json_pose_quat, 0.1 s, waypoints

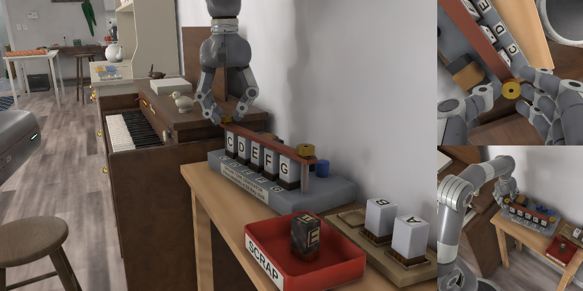R 565 178 933, 0 0 -100, -96 28 0, 26, tips 0 -25 176, 30 21 178, 0 25 179, -30 21 178. Camera 436 -642 1130, 12 94 -32, 99 -14 -4
{"arm": {"position": [0.565, 0.178, 0.933], "rotation": [0.000, -0.600, 0.800, 0.001], "gripper": 0.026, "thumb": [0.000, -0.025, 0.176], "index": [0.030, 0.021, 0.178], "middle": [0.000, 0.025, 0.179], "ring": [-0.030, 0.021, 0.178]}}

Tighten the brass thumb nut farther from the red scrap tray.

{"arm": {"position": [0.566, 0.177, 0.933], "rotation": [0.000, -0.544, 0.839, 0.001], "gripper": 0.009, "thumb": [0.000, -0.015, 0.172], "index": [0.030, 0.018, 0.176], "middle": [0.000, 0.018, 0.177], "ring": [-0.030, 0.017, 0.176]}}
